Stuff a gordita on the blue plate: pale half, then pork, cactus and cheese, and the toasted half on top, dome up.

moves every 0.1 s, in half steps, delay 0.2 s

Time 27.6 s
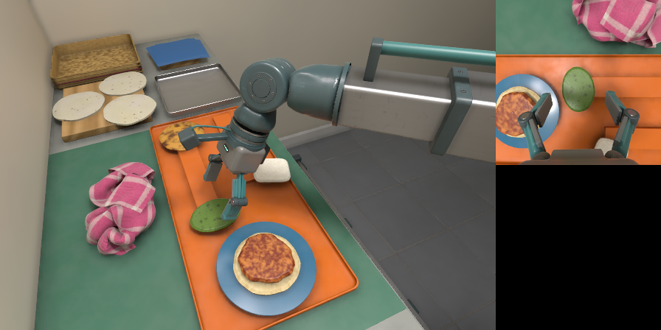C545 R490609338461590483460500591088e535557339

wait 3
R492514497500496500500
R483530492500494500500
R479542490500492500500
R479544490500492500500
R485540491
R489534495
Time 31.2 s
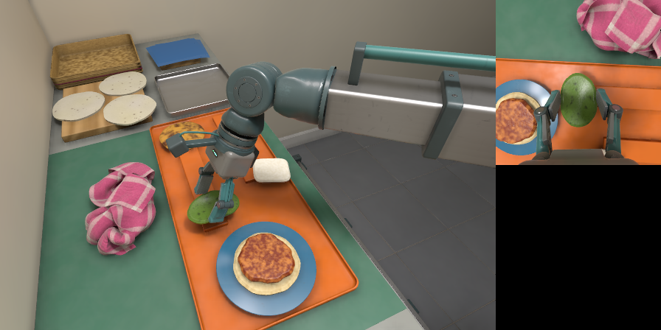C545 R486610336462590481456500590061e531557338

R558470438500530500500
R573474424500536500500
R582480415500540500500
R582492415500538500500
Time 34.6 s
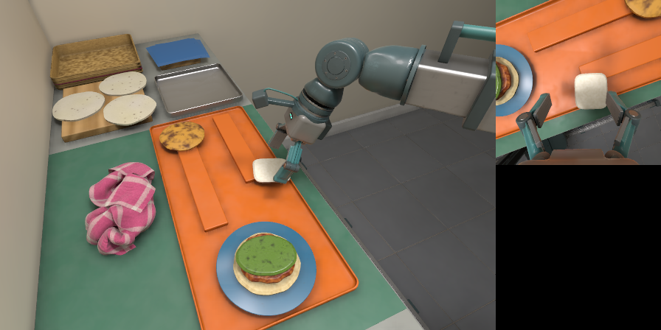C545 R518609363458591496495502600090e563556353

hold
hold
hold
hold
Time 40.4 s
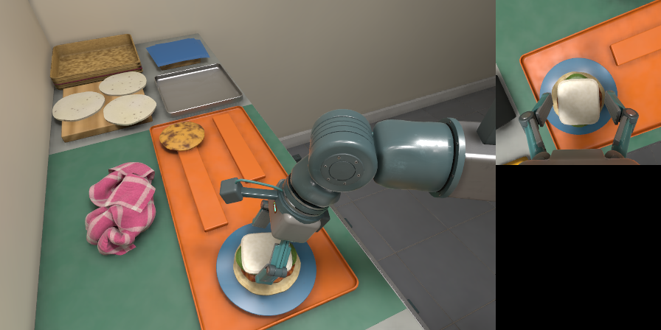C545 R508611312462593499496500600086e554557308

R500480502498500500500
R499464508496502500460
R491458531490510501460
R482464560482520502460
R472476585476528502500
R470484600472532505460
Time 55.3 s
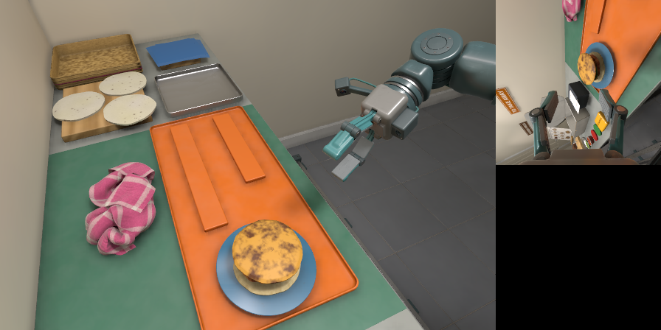C545 R538585335430547445537588529070e596557349

done
